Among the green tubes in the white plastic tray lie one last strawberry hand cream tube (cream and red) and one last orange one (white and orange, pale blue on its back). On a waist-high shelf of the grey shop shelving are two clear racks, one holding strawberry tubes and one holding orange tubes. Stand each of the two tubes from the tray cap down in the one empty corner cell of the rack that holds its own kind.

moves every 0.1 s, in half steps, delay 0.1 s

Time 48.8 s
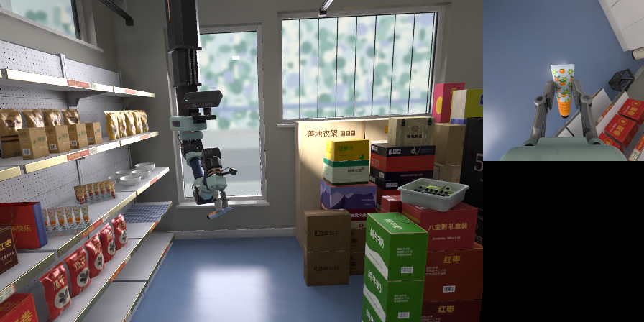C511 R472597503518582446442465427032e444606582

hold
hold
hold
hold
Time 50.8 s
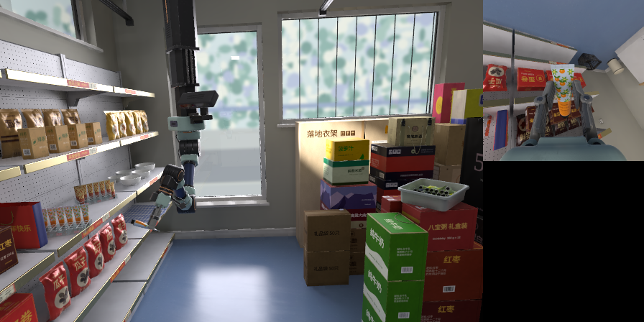C511 R399616514461581457550480416032e422622593

R399516542542484537500
R401514545547486537500
R400508548550488535500
R404506553553490533500
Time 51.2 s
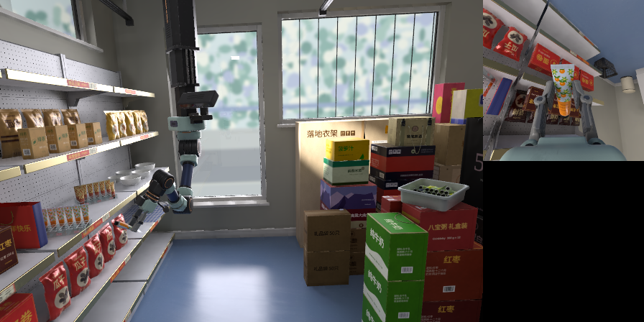C511 R377620523443578475561521424032e416624595

R406504554556492529500
R408502557559492527500
R411498558561492523500
R414494558564494519500
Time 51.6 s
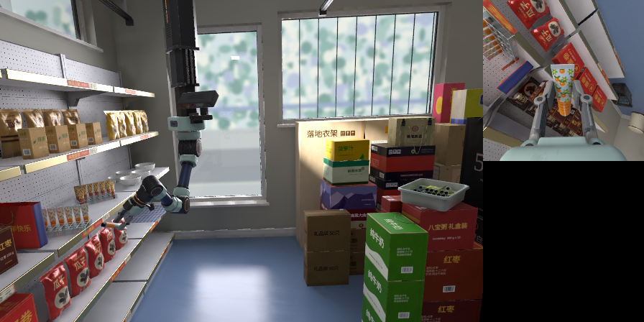C511 R355621536427568504557565449032e409624596

R417492556564494516500
R417490556567492513500
R420488557566492508500
R421488554565492506500
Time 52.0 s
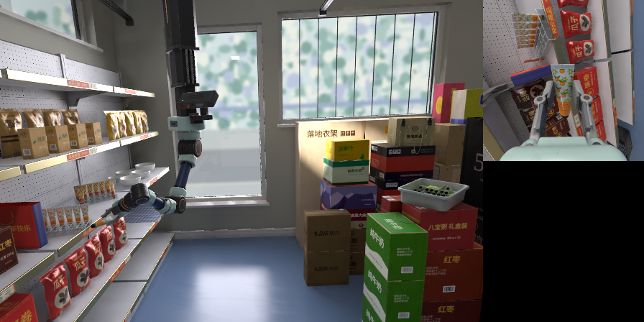C511 R339619546420554526552584484032e405623596

R420488553569492504500
R420488550571492500500
R420488550572492498500
R420490550571492493500
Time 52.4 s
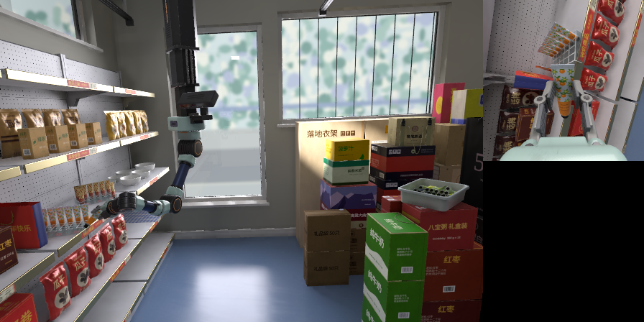C511 R322617558417535544550582529032e398623598

R419496551574494489500
R422498549573496485500
R427502546567500482500
R436504540559502482500
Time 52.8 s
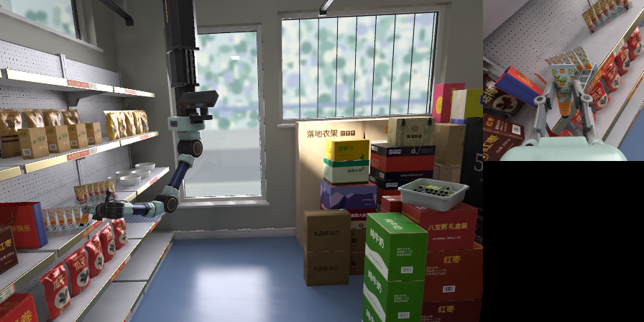C511 R305616569417515554553551567032e391622601

R444508535552502482500
R454510531545504481500
R464510525533504484500
R471508518525504487500
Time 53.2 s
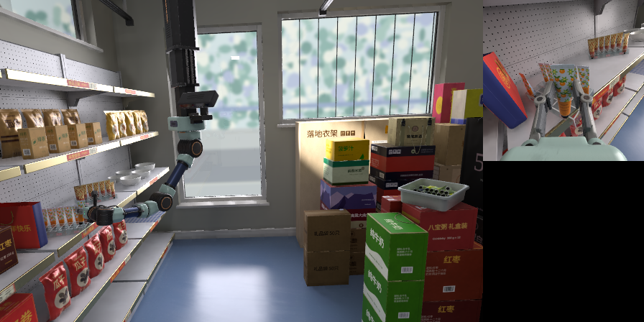C511 R293617577420503560560514579032e385620603

R483506511515502490500
R493502504
hold
hold
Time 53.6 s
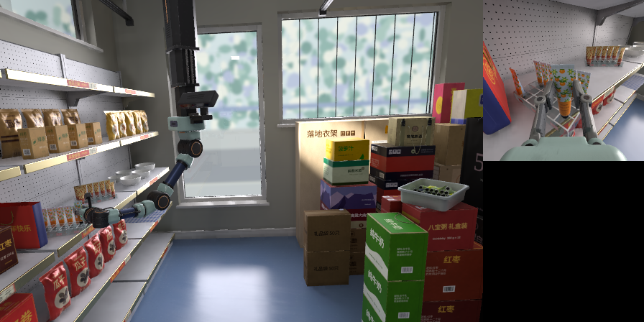C511 R289619579422501562562500578032e382619603

hold
hold
R501506497501500502500
R500510496
R501514497499500503500
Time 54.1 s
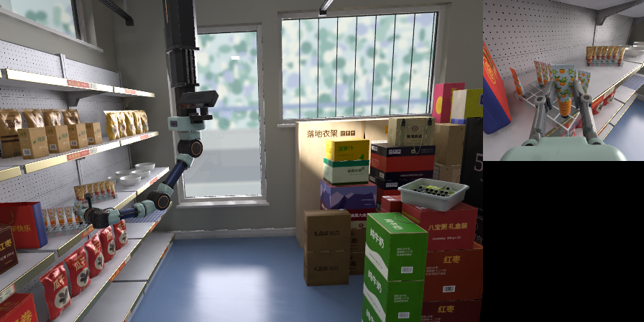C511 R289620579421500562562500579032e382619603

R499514498
R500518500
R500520500
R500520500
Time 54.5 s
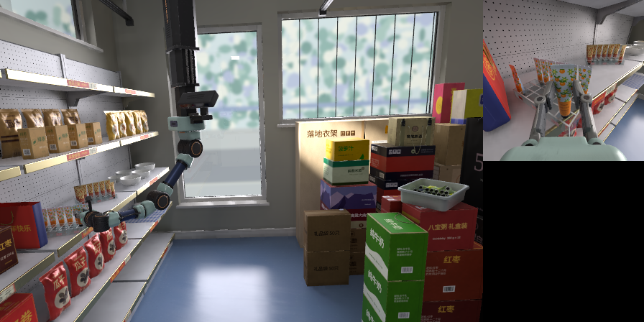C511 R289624579421499562562501579032e382618602

R500520500
R500520500
R500522500
R500520500
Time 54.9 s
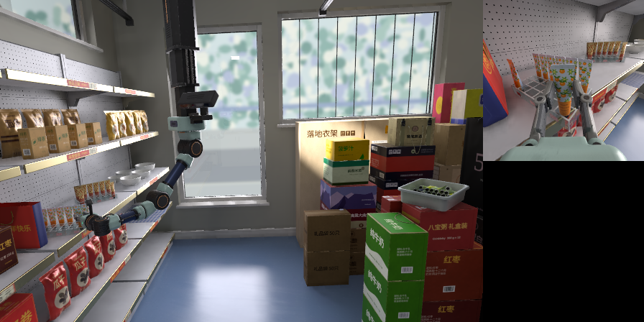C511 R289628579421499562562501579032e382618602

R500518500
R500512500
hold
R500502500499500498500
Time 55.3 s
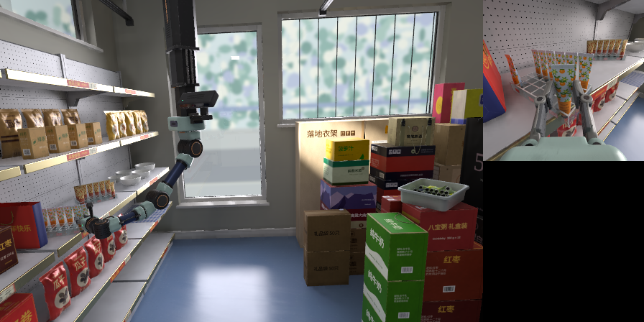C511 R289630579422499562562501578032e381617601

hold
hold
R500502500500500500518
hold
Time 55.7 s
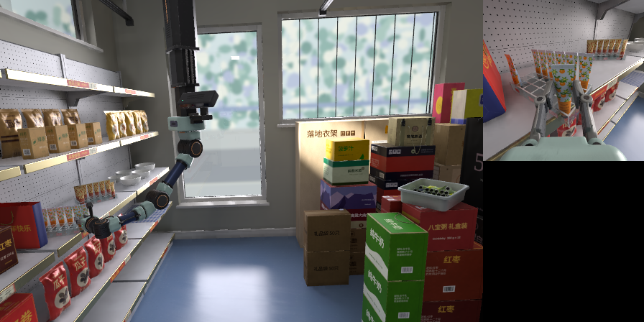C511 R289630579422500562562501578032e381617602

hold
hold
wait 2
R503500498
R513498490
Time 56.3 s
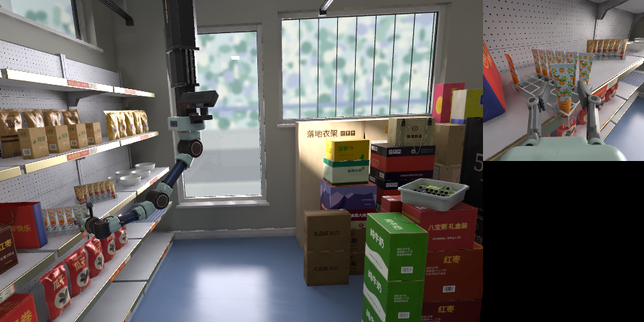C511 R289631579422500562562501578050e381617601

R523496481
R536494475
R546488476
R561472488500498500500
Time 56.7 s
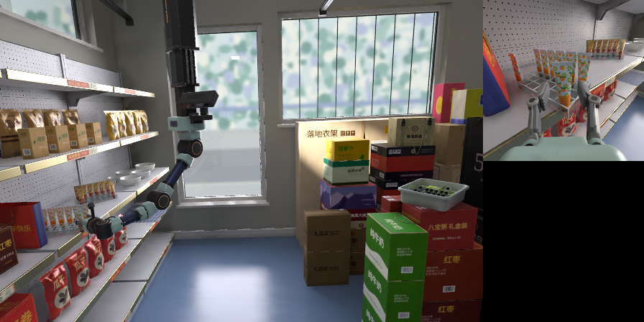C511 R293630575421500562562501579050e384617600

R576454504
R581446520
R576444523
R565452521
